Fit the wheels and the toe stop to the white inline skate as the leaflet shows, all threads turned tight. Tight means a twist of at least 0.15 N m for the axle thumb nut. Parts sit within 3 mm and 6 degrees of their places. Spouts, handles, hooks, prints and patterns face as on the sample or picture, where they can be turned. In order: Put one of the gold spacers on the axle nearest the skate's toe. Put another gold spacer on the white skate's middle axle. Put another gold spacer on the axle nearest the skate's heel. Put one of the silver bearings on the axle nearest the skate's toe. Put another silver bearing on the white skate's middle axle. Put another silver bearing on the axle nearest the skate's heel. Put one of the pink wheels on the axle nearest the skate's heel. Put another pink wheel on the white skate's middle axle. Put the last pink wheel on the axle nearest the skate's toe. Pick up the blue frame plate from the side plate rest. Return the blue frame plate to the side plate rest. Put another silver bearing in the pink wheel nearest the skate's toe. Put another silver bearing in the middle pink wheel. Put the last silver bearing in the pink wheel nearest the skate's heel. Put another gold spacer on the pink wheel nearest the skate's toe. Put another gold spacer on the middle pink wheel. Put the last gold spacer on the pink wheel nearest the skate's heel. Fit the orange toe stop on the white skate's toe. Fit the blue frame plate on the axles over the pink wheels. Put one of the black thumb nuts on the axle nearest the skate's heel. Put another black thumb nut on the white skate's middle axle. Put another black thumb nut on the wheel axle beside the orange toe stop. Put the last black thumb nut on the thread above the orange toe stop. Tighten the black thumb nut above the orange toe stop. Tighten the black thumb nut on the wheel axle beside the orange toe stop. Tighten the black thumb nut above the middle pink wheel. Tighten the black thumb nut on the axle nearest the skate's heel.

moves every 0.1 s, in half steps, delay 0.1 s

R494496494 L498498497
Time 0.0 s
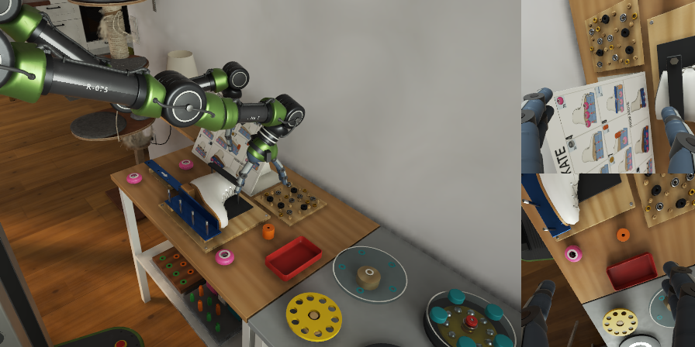C534 R500679495500600500592500540126t500425646i512574647m488574647e451594452 L488679566544588519419548465126t500575645i512426647m488426647e397623527

hold
hold
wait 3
L497498499
Re498506497
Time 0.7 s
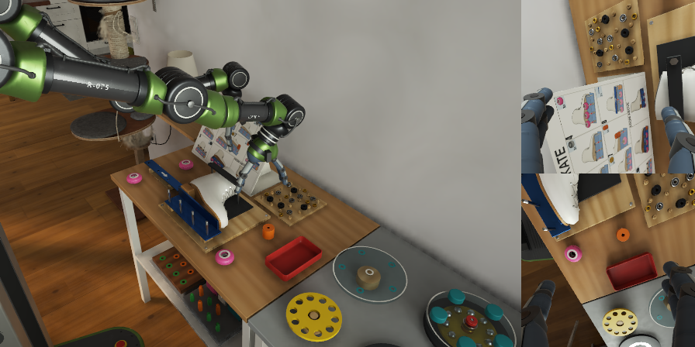C534 R500679495500600500592500540126t500425646i512574647m488574647e451592453 L488679566544588519419548465126t500575645i512426647m488426647e398623527

Re497508495
Rt500501500i500499500m500499500
R503496489497512495500t500509500i500491500m500491500 L485492502497490492500
R518494484493528485500t500512500i500488500m500488500 L465486508494476483500
R545492470494556480500t500511500i500489500m500489500 L432478516483454473500
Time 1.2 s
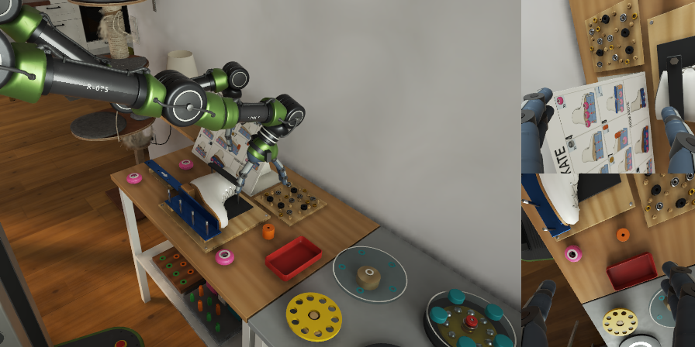C534 R500679495500600500592500539126t500428646i512571647m488571647e451594452 L487679566544588519420548464126t500575645i512426647m488426647e397623527

R571492458504582481500t500510499i500490499m500490499 L401468527470432467500
R590486444515604486500t500511500i500489500m500489500 L376460535458416467500
R597478437523616495500t500511500i500489500m500489500 L364454538454406472500
R590458429523616500500t500512500i500488500m500488500 L362452539454402479500
R574432423521610503500t500511497i500489496m500489496 L366454539454400487500
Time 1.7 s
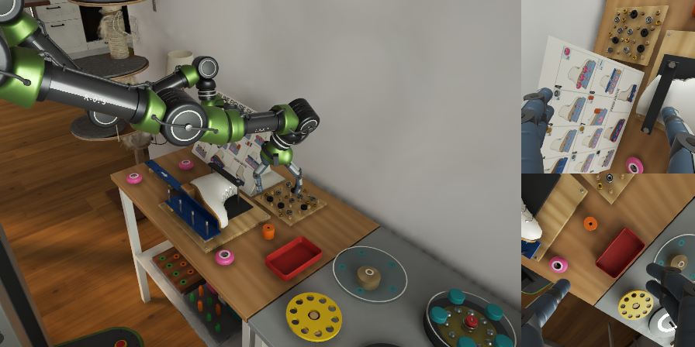C534 R517677486510599500597490477086t500448646i512551647m488551647e454602438 L466672573551582526462548421126t500575645i512426647m488426647e373638525

R544406420517598504500t500511492i500489491m500489491 L368454538455400493500
R507384420511580503500t500513485i500487485m500487485 L368454538454398498500
R467372421508570502500t500512487i500489488m500489488 L365454540452396502500
R434370421507572503500t500511492i500490493m500490493 L362452544447394505500
R411384421506584506500t500510496i500490497m500490497 L361452545443390507500
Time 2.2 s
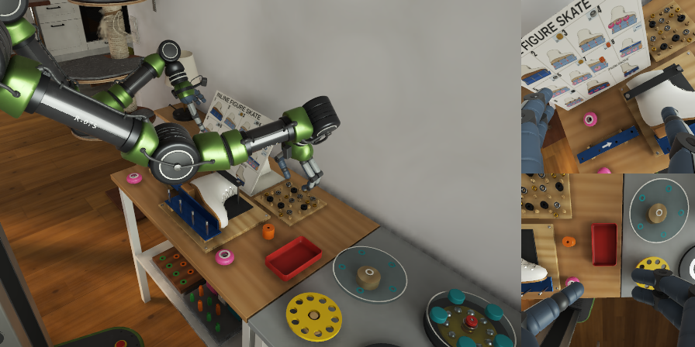C534 R522657471510599504565497424046t500468631i512531632m488531632e447619424 L440663581534589529528520406126t500575645i512426647m488426647e360642524

R392416422505598511500t500510499i500489499m500489499 L361452545442388508500
R391468431502598515500t500503499i500498499m500498499 L361456545445386511500
R412538449499578517500t500510495i500493497m500493497 L365464545450386515500
R440588469496552517500t500505500i500495500m500495500 L378478539458396519500
R469600484496528512500i500496501m500496501 L408500530468420520500
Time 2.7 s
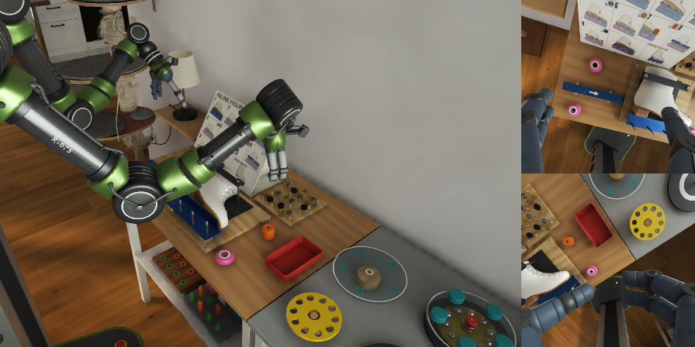C534 R505646458505600502515502401027t500478628i512522630m488522630e432632416 L414655590514598512583495444126t500575645i512426647m488426647e354643527

R487582491t500500502i500499501m500499501 L439514519479446520500
R495548496t500509495i500493497m500493497 L469516510
R498522497t500501500i500498500m500498500 L485508502495486508500
Rt500504498i500497499m500497499
Rt500497503i500502502m500502502
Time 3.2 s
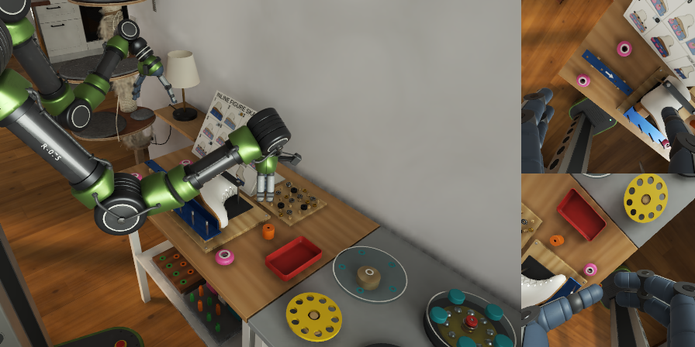C534 R501661457500600500502500400011t500486627i512514629m488514629e425637414 L402656594500600500598499479126t500575645i512426647m488426647e352642529

hold
hold
hold
hold
R498498497 L500498496
hold
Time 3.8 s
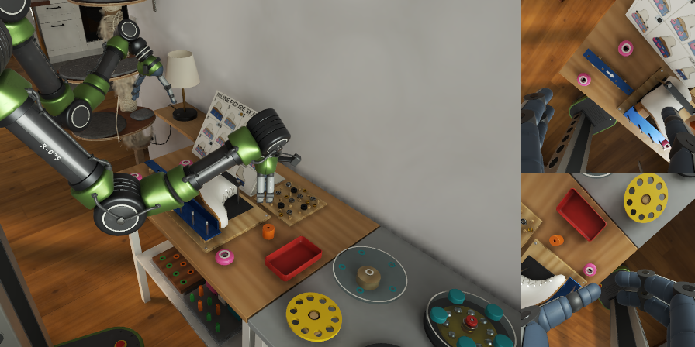C534 R501661457500600500502500400015t500484629i512516631m488516631e425637414 L401656594500600500598500480126t500575645i512426647m488426647e352642529

hold
hold
hold
hold
B504500504
B512499511
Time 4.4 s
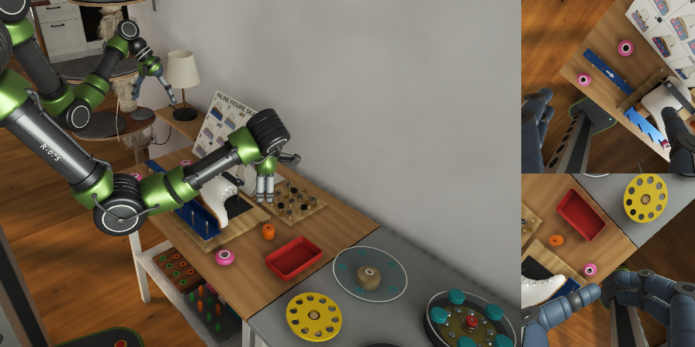C534 R501661457500600500503500400015t500484629i512516631m488516631e425637414 L401656594500600500598500481126t500575645i512426647m488426647e352643529

B522497521
B531496531
B540496539
B547496544
B551496548
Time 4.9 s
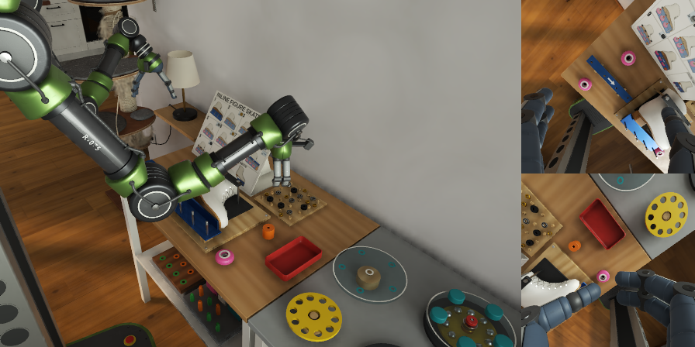C534 R513661477500600500513500401015t500484629i512516631m488516631e439637425 L400656603500600500600500491126t500575645i512426647m488426647e357642534

B552496551
B552496551
B550496549
L493498497 B546497545
B541497540
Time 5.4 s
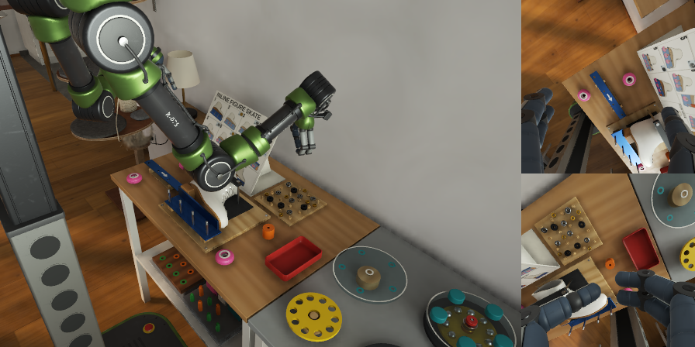C534 R530661518500600500531500405015t500484629i512516631m488516631e466637453 L395656622500600500600500509126t500575645i512426647m488426647e365643544

B534497533
B525497524
B514498514
hold
hold
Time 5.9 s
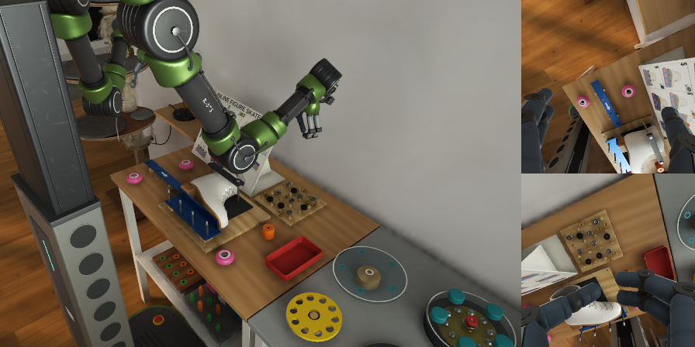C534 R535661541500600500539500408015t500483629i512516631m488516631e479637471 L392657631500600499598500518126t500575645i512426647m488426647e369643552

hold
hold
hold
hold
hold
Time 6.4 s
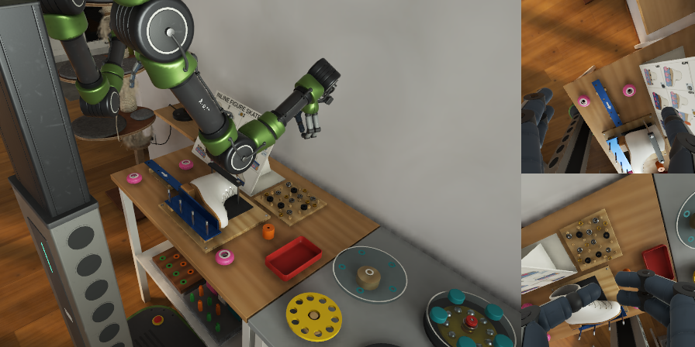C534 R534661539500600500539500408015t500483629i512516631m488516631e480637472 L391656630500600500598500518126t500575645i512426647m488426647e369642552

hold
hold
hold
hold
hold
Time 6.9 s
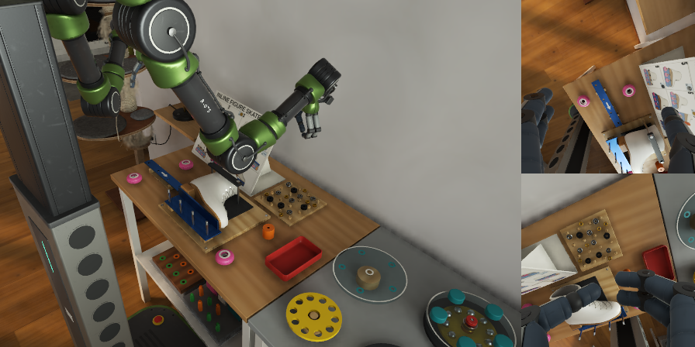C534 R535661539500600500539500408015t500484629i512516631m488516631e480637472 L391656630500600500598500518126t500575645i512426647m488426647e369643552

hold
L501500497
R498508497e501508502 L498508497e501508502
R498520497e501522502 L498520497e501522502
R498538497e501538502 L498536497e501538502
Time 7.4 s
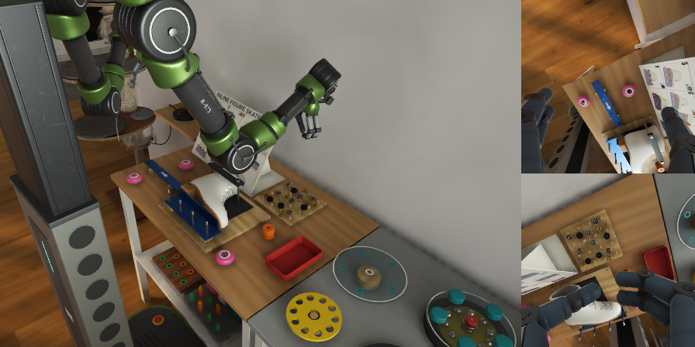C534 R535662540500600500539500408015t500484629i512516631m488516631e480637472 L391657630500600500598500518126t500575645i512426647m488426647e369643552

R499554498e501548502 L499552498e500550500
R501564497e500554500 L501564497e501556497
R501566497e499556498 L501566497e501558497
R501562497e500556500 L501562497e501558497
R498556497e501556502 L499556498e501556502
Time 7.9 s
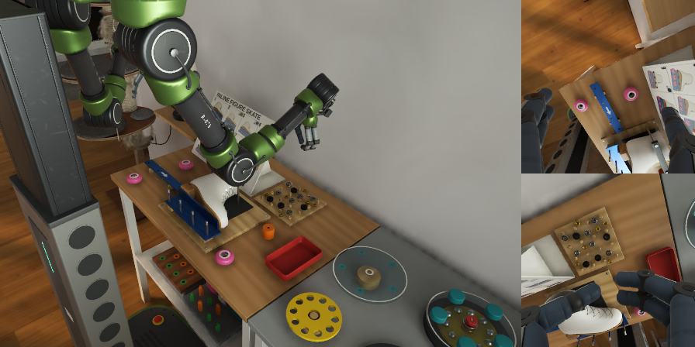C534 R535673539500600500539500408015t500484629i512516631m488516631e479646471 L391668630500600500598500518126t500575645i512426647m488426647e369652551

R498554497e501556502 L499554498e501556502
R498552497e501556502 L499552498e501556502
R499552498e502554503 L499552498e501556502
R499554498e502554503 L499552498e501556502
R499554498e504554502 L499552498e501556502
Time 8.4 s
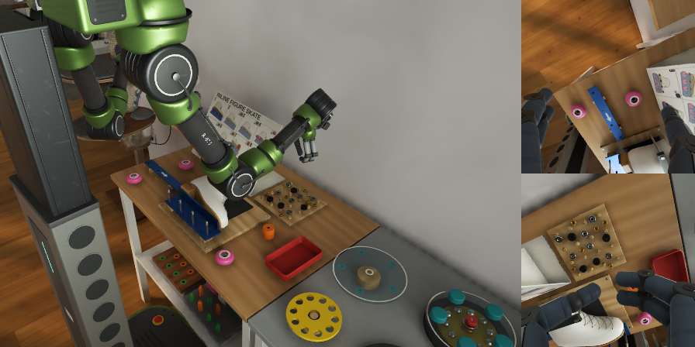C534 R535685539500600500539500408015t500484629i512516631m488516631e479660471 L391681630500600500598500518126t500575645i512426647m488426647e369665551

R501554497e501554502 L499554498e501556502
R501552497e503554501 L501552497e501556502
R501546497e505554504 L500546496e501554506
R499532498e505544504 L500532496e501544506
hold
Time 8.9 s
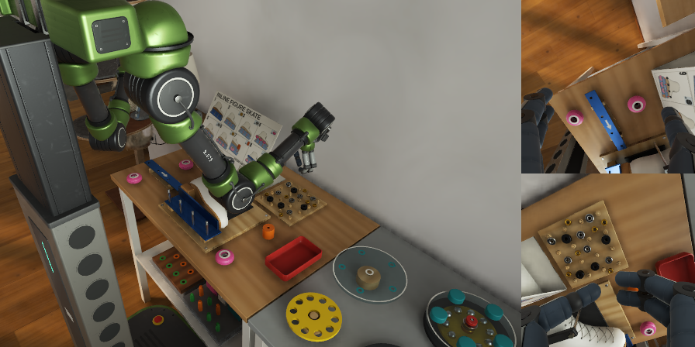C534 R535695539500600500539500408015t500483629i512516631m488516631e479669471 L391690630500600500598500518126t500575645i512426647m488426647e369674551

hold
hold
L499500498
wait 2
R508518502500498500500 L501490516
R519538507500496500500 L500478538
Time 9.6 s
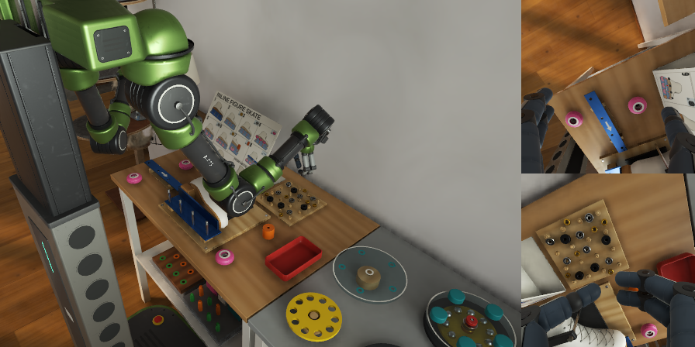C534 R535696539500600500539500408015t500484629i512516631m488516631e480672472 L391691630500600500598500518126t500575645i512426647m488426647e369678552

R536568515500494500500 L500462571
R548594524500492500500 L500450597
R557614528500490500500 L500448616
R560626528502488499500 L499454619
R557626528502488499500 L500476597
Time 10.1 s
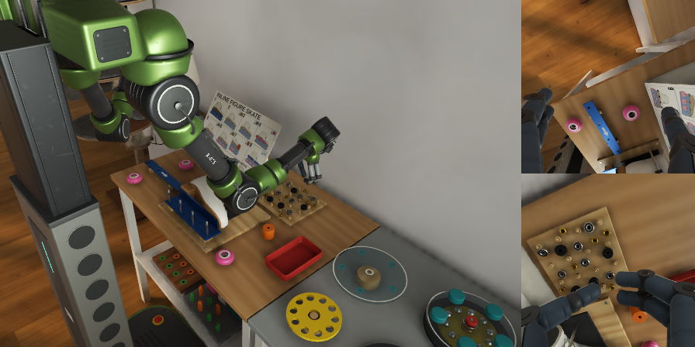C534 R543712544499600499544500410015t500483629i512516631m488516631e485668475 L391684647500600499598500518126t500575645i512426647m488426647e370669571

R550620523502490499500 L498496568
R536600515502492499500 L499508536
R523574507
R511544503
hold
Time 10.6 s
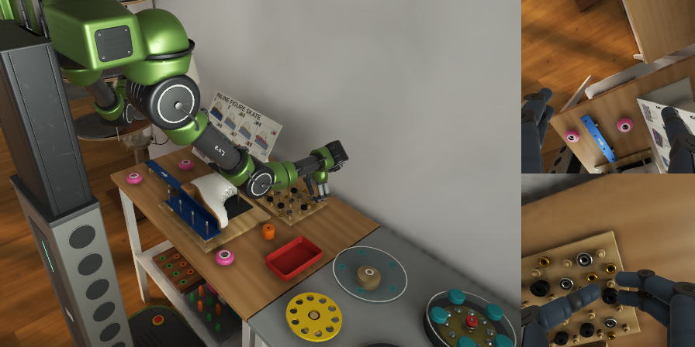C534 R551732548499600500549500413015t500483629i512516631m488516631e493662480 L391683658500600499598500518126t500575645i512426647m488426647e370664577

hold
hold
hold
R500510496509500504500
R501520494518500510500
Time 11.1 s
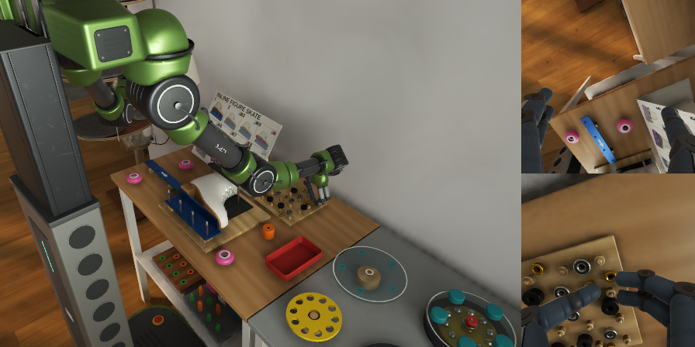C534 R552735548499600501549501413015t500483629i512516631m488516631e494661480 L391683658500600500598500518126t500575645i512426647m488426647e370665577

R501530494518500510500
R501532494
hold
R498512497
hold
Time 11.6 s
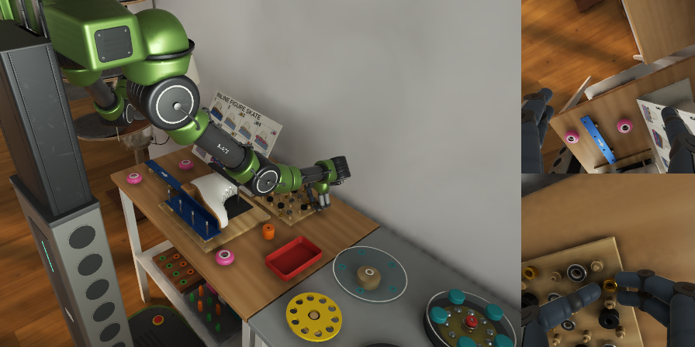C534 R552740548495600508549510413016t500483629i512516631m488516631e496660480 L391683658500600500598500518126t500575645i512426647m488426647e370665577

R499500498
hold
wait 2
Rt500505500i500495500m500495500
hold
Rt500505500i500495500m500495500
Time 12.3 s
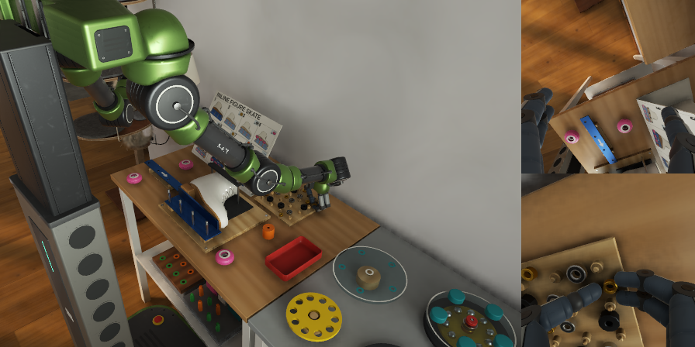C534 R552741548495600509549510413009t500487629i512513631m488513631e496660480 L391683658500600500598500518126t500575645i512426647m488426647e370665577

Rt500505500i500495500m500495500
Rt500505500i500495500m500495500
Rt500499500i500497500m500500499
Rt500502499i500499499m500498498
Rt500503497i500499498m500497497
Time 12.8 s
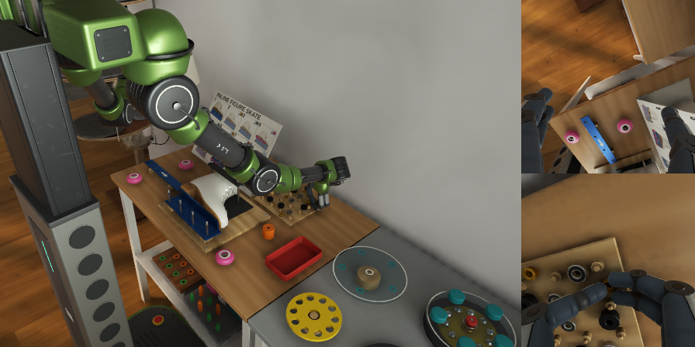C534 R552740548495599509549510413003t500490630i512509631m488510631e496660480 L391683658500600500598500518126t500575645i512426647m488426647e370665577

hold
Ri500498499m500497499
Rt500503499
hold
hold
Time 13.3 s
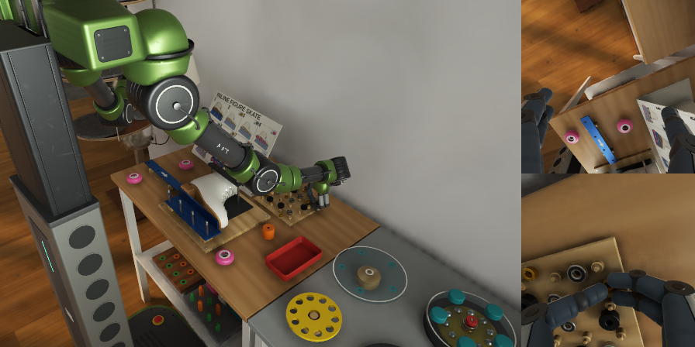C534 R552741548495599509549510413001t500491628i512508630m488511631e496660480 L391683658500600500598500518126t500575645i512426647m488426647e370665577

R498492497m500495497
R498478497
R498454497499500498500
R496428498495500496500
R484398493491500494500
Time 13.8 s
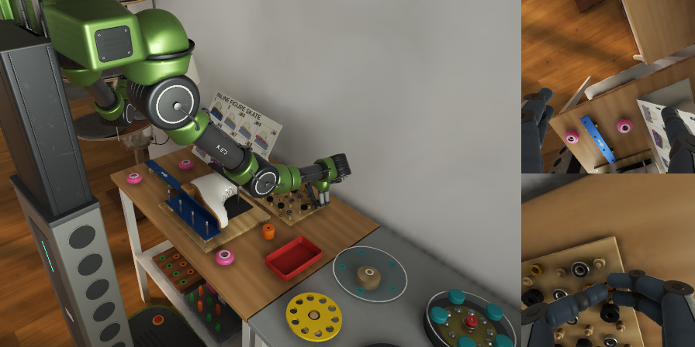C534 R552737548495600508549510413001t500491629i512507630m488511631e495661479 L391684658500600500598500518126t500575645i512426647m488426647e370665577

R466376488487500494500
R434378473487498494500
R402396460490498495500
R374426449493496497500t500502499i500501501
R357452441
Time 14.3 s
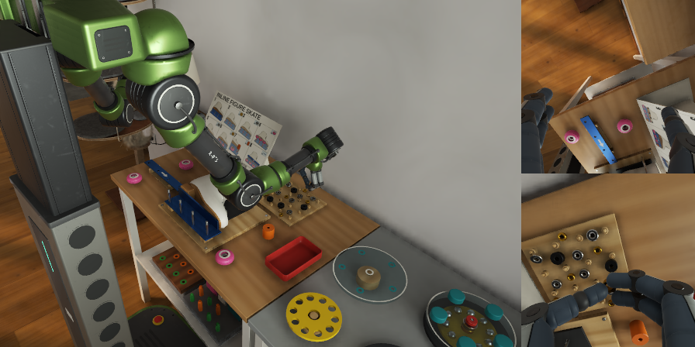C534 R541715544500600501550501413001t500491629i512507630m488510631e485669475 L391684658500600500598500518126t500575645i512426647m488426647e370665577

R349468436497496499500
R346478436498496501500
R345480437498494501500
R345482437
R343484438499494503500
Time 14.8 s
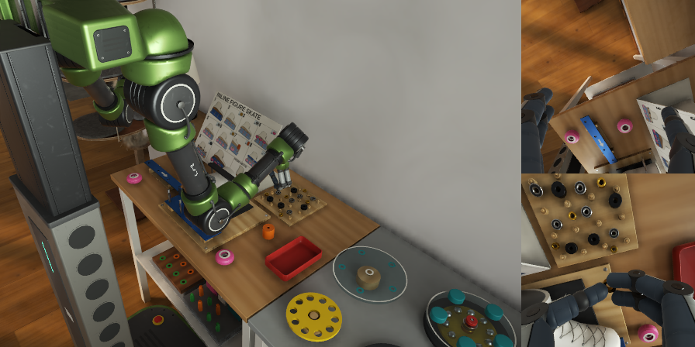C534 R511709533501600500553499415001t500491629i512507630m488510631e464679461 L391683658500600500598500518126t500575645i512426647m488426647e370665577

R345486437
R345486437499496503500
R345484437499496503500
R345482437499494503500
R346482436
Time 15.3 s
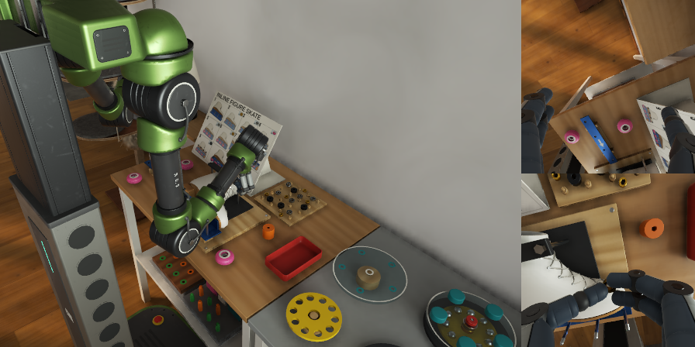C534 R480705521501600500555499416001t500491629i512507630m488510631e445683442 L391683658500600500598500518126t500575645i512426647m488426647e370664577

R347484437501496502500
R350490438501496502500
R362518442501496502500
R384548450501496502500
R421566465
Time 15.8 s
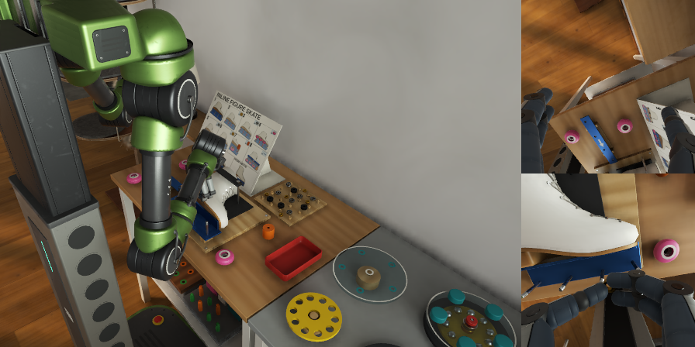C534 R450705509501600500557500418001t500491629i512507630m488510631e438679419 L391683658500600500598500518126t500575645i512426647m488426647e370664577

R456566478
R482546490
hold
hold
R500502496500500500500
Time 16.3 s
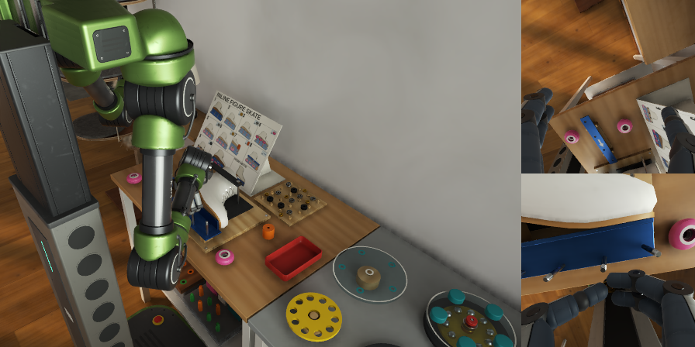C534 R443715506500600500558500419001t500491629i512507630m488510631e441675407 L391684658500600500598500518126t500575645i512426647m488426647e370664577

hold
R501500497
R502504503
R507510515
R509516518
R508520516
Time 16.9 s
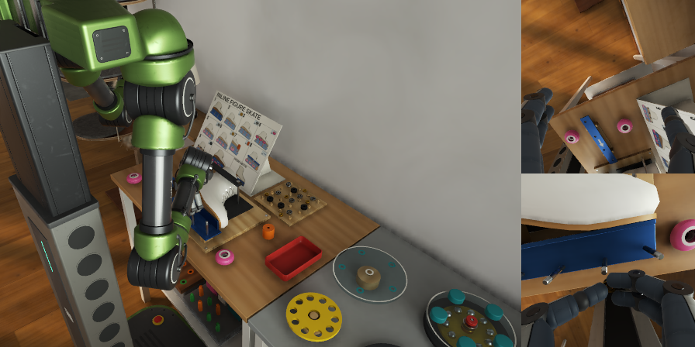C534 R443716507500600500558500419001t500491629i512507630m488510631e441675408 L391683658500600500598500518126t500575645i512426647m488426647e370664577

R504520510
R501520502
R499526498
R501536497
R501546497
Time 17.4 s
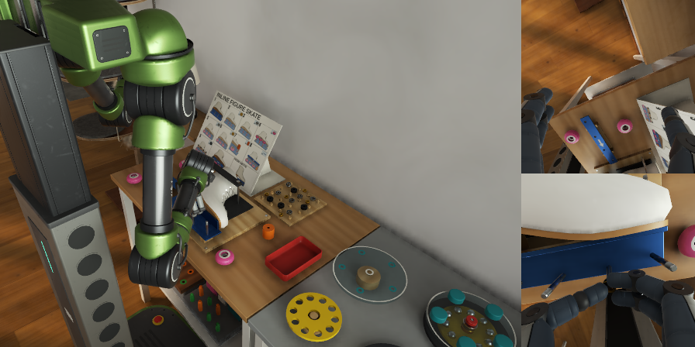C534 R444720509500600500558500419001t500491629i512507630m488511631e441676410 L391683658500600500598500518126t500575645i512426647m488426647e370664577

R498552497i500501501m500495497
R500554496
R500554496
R500544496
hold
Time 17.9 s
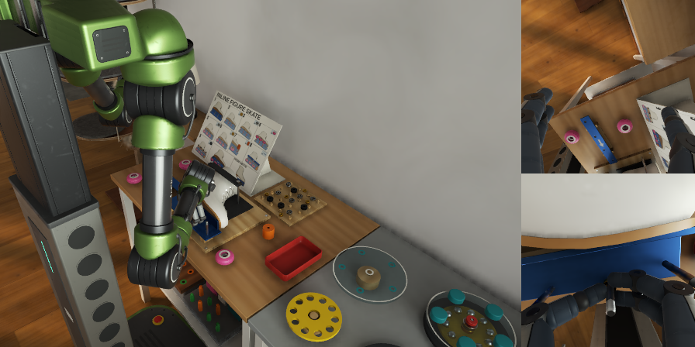C534 R444730509500600500558500419001t500491628i512508631m488511631e440676409 L391684658500600500598500518126t500575645i512426647m488426647e370664577

hold
hold
hold
Rt500501500m500497499
R500500496t500500501m500499500
R500484496t500498500i500502500m500502500
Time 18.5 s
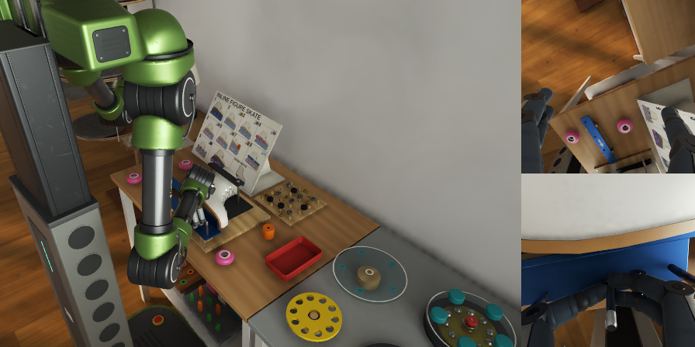C534 R444732509500600500558500419001t500491628i512508631m488510631e440676409 L391684658500600500598500518126t500575645i512426647m488426647e370664577

R500462496t500497500i500503500m500503500
R501436497t500496500i500504500m500505500
R499414498t500495500i500506500 L500496496
R502400499
R510394496500498500500
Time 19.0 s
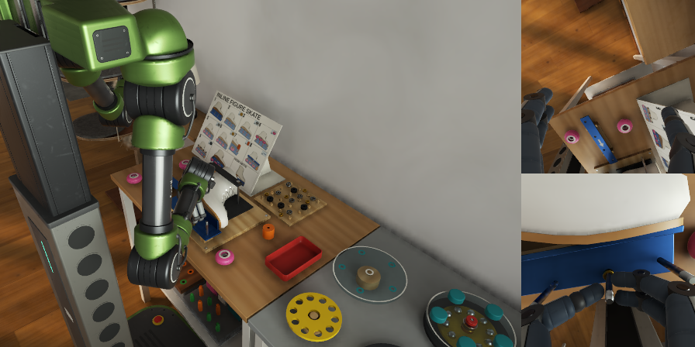C534 R444722509500600500558500419012t500485629i512514631m488515631e441676410 L391683658500600500598500518126t500575645i512426647m488426647e370664577

R547400492500496500500t500498501
R586412486498492501500
R629444483498488501500
R654478486500484500500
R669504495499482498500
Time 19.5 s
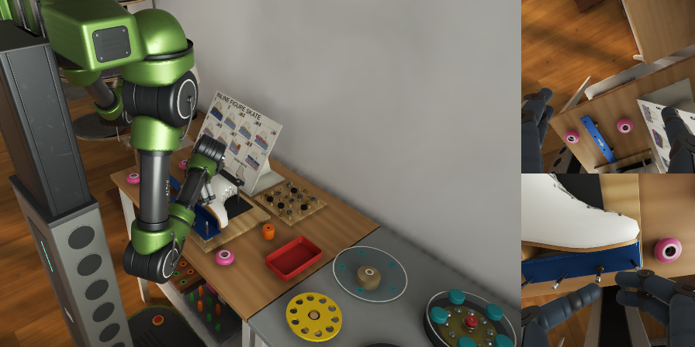C534 R455706508500600500561500421016t500483630i512516631m488516631e436678418 L391683658500600500598500518126t500575645i512426647m488426647e370664577

R672518508501480497500
R672524526503478493500
R667526544505476492500
R659526565506476494500
R650526581505476497500
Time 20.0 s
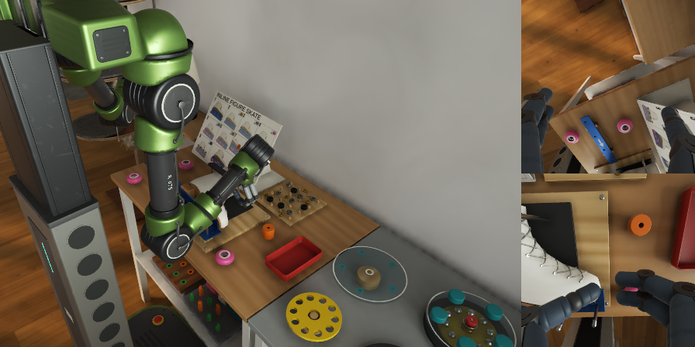C534 R491709512502600502572500431016t500483630i512516631m488516631e447683445 L391683658500600500598500518126t500575645i512426647m488426647e370664577

R638534595500478500500
R624550597497480502500
R596584581495484503500
R565612558495488503500
R535614533
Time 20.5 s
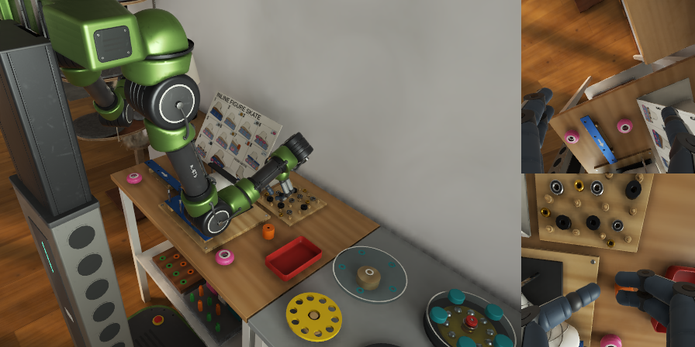C534 R515717529500600501581500441016t500483630i512516631m488516631e466679461 L391683658500600500598500518126t500575645i512426647m488426647e370665577

R516596514
R504560502
R499532498501500497500
hold
hold
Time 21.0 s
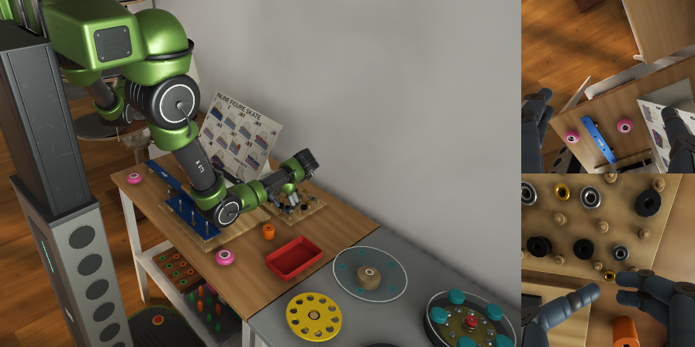C534 R520734533500600499583500444016t500483630i512516631m488516631e470677465 L391683658500600500598500518126t500575645i512426647m488426647e370665577

hold
R501498497
hold
hold
R501498497
R501498497
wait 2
R499510498495500492500
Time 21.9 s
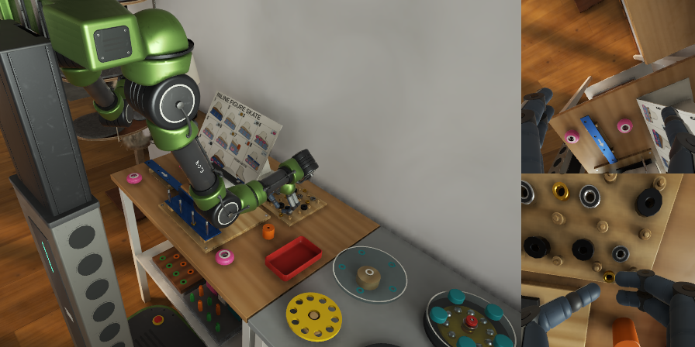C534 R520735533500600500583500444016t500483630i512516631m488516631e470677465 L391683658500600500598500518126t500575645i512426647m488426647e370665577

R496522498489500483500
R494532499489500483500
R496532498
R499524498
hold
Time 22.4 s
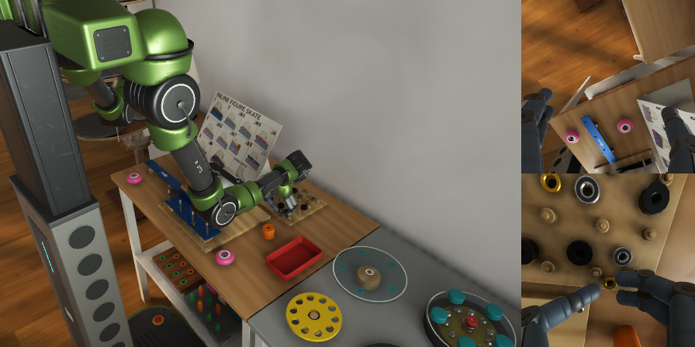C534 R519739533508600494582490444016t500483630i512516631m488516631e468678465 L391683658500600500598500518126t500575645i512426647m488426647e370665577

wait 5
R499500498
Rt500500499
hold
hold
hold
Rt500504501i500495500m500495500
hold
